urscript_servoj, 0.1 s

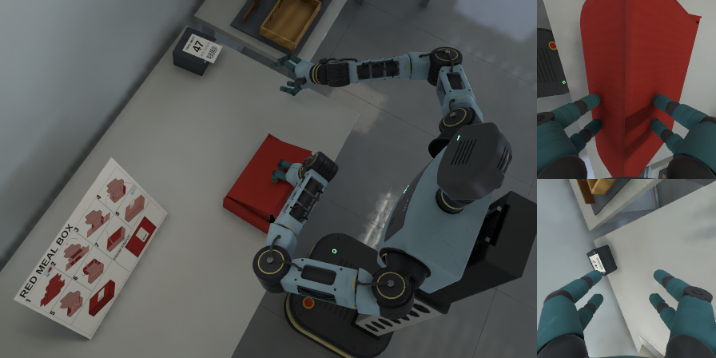R joints 39 65 -56 104 29 -46 -111, 597 -328 150, 75 -2 -66, -63 27 -73, 67, tips 19 -40 131, 19 43 131, -19 41 131, -19 -42 131. L joints 68 18 -92 109 49 -89 -90, 410 -14 122, 31 -1 -95, 95 -4 31, 62, tips 19 39 121, 19 -39 121, -19 -40 121, -19 40 121. Torso joints 742. Base. Camera 327 604 1594, 9 -38 -92, -87 -47 11
servoj([0.6735, 1.1262, -0.9764, 1.8193, 0.5029, -0.8020, -1.9311]) # right
rq_move(102) # right
set_thumb([0.019, -0.040, 0.131]) # right
set_index([0.019, 0.043, 0.131]) # right
set_middle([-0.019, 0.041, 0.131]) # right
set_ring([-0.019, -0.042, 0.131]) # right
servoj([1.1939, 0.3116, -1.6057, 1.8968, 0.8604, -1.5457, -1.5733]) # left
rq_move(113) # left
set_thumb([0.019, 0.039, 0.121]) # left
set_index([0.019, -0.039, 0.121]) # left
set_middle([-0.019, -0.040, 0.121]) # left
set_ring([-0.019, 0.040, 0.121]) # left
set_torso([0.742])
set_base([0.000, 0.000, 0.0000])

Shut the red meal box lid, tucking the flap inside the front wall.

servoj([0.7120, 1.0796, -1.0189, 1.6896, 0.4336, -0.6213, -2.1135]) # right
rq_move(120) # right
set_thumb([0.019, -0.035, 0.131]) # right
set_index([0.019, 0.038, 0.131]) # right
set_middle([-0.019, 0.036, 0.131]) # right
set_ring([-0.019, -0.037, 0.131]) # right
servoj([1.1649, 0.3095, -1.6605, 1.9221, 0.7691, -1.5321, -1.5165]) # left
rq_move(112) # left
set_thumb([0.019, 0.041, 0.127]) # left
set_index([0.019, -0.040, 0.127]) # left
set_middle([-0.019, -0.040, 0.127]) # left
set_ring([-0.019, 0.042, 0.126]) # left
set_base([0.000, 0.000, 0.0001])
